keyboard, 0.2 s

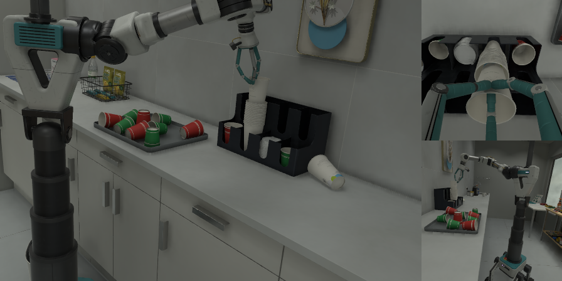R 186 270 1620, 23 96 19, -25 -13 96, 0, tips 0 -7 198, 5 2 198, -6 3 199. Base. Camera 1486, 2 31 95, 100 -8 0

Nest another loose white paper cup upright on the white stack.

> f27
